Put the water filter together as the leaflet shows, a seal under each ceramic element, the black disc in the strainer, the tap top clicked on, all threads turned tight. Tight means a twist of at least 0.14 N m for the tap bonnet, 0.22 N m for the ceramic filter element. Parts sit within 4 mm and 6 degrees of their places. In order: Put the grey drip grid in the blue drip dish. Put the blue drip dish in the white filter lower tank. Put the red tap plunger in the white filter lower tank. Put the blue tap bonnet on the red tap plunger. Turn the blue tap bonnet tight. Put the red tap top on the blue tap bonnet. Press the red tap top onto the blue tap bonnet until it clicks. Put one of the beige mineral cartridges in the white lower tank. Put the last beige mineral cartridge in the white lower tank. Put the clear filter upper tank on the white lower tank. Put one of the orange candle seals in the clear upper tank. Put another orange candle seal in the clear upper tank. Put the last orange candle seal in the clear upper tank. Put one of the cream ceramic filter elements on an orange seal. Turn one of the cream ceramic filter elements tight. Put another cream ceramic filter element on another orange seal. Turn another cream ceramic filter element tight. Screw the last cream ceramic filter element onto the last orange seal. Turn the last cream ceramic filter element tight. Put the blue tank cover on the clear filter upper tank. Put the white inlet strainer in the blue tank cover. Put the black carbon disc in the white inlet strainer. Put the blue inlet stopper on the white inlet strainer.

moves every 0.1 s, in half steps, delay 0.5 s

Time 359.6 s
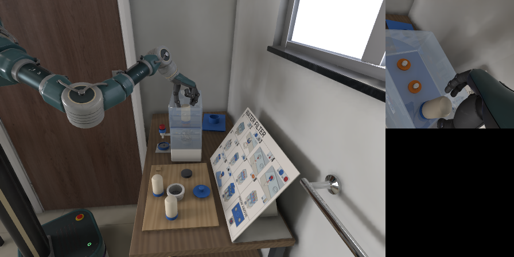C530 R489589455505599490589500546048t514515625i524578625m507578626r490540561l478540554e422562380

R448518387503448505500
R448536393505450506500
R453558405503454505500
R460576415503458505500
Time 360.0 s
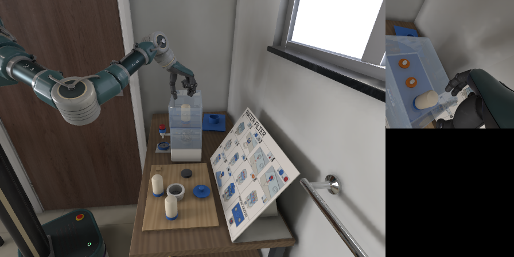C530 R483581440505600493576501565053t514513625i524581625m506581626r490540566l479539559e418556366

R466592423503464505500
R471598427503468503500
R471600429501470502500
R470598431501470502500
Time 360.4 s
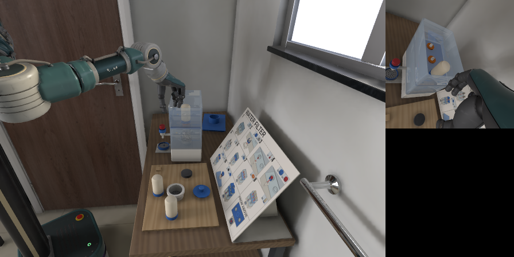C530 R473590419504600495549502587053t514513625i524581625m506581626r490540566l479539559e405535343

R472588440501472502500
R474576453502478501500
R482564470502484501500
R489554482500490500500
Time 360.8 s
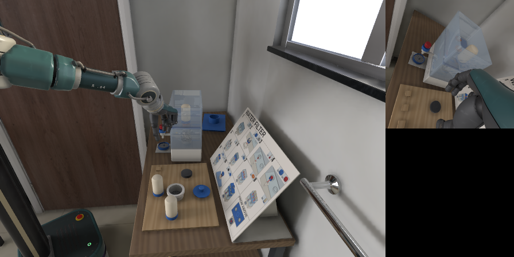C530 R468608405502600498529502596053t514513625i524581625m506581626r490540566l479539559e402524341

R494542492
R494532498
R496516501
hold
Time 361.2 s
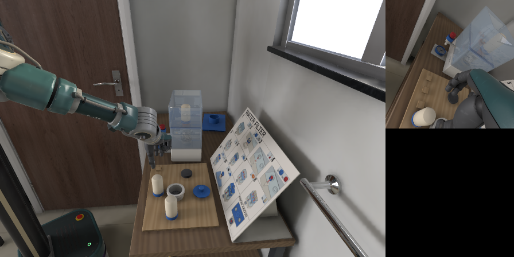C530 R463625395501600499513501599053t514513625i524581625m506581626r490540566l479539559e403531341

hold
R500510500
R502524499499498502500t501504500i500497500m500497500
R502534501i500498500m500498500
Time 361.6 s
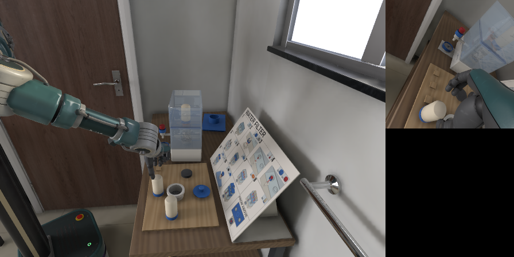C530 R463632394501600499511501599053t514513625i524581625m506581626r490540566l479539559e403537342

R500534500t501510499i499496500m500495499r500500498l500500499
R498530499t500501500i500499500m500498500r499500500l500500501
R498522499t500506499i500496500m500495499r500500499l500500499e505518510
R498510501t499500500i500498500m500498500r500500501l500500501e503510505
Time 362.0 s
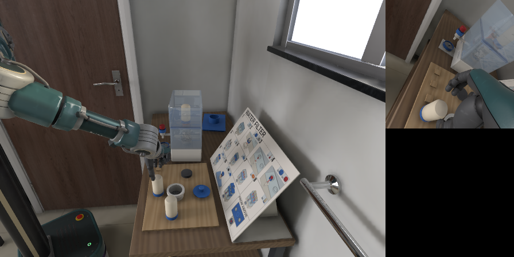C530 R463636393500600499510501599050t515515625i524579626m506580626r490540566l479539559e403540342

Rt500504500i500492500m500493500e501506502
Ri500495500m500496500
Rt500499500i500494500m500495500
Rt500503499i500498499m500499499
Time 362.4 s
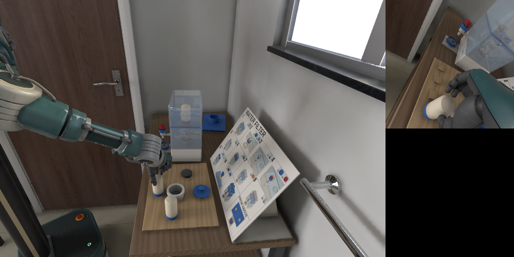C530 R464642393499600499510501599043t515519624i524577626m506577625r490540565l479539559e404545344

Rt501510498i499496499m500496499r500500498l500501498
Rt501518496i499494498m500494498r500500497l501500497
Rt501518496i499492498m500493497l501500497
Ri499491498m500492497r500500497l501501497
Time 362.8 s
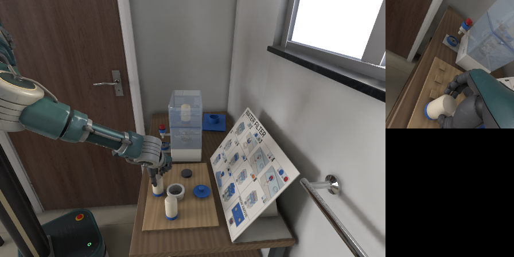C530 R464642393500600499510501599036t515521624i524571626m506572625r490540566l479539560e404546344

Rr500500497l501500497
Rm500492498l500500498
R498494501r500500497l500500498
R497482503
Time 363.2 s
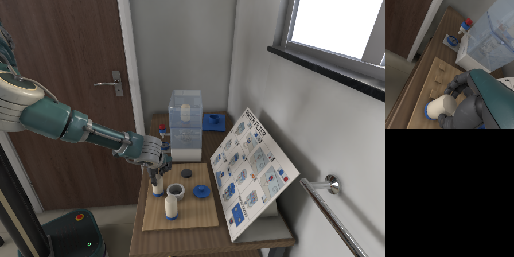C530 R464642393500600499510501599033t515523624i524571625m506571625r490540563l479539557e404546344

R500466506r500501497l500501498
R505444520
R508422536
R513402550r499501499l500501499
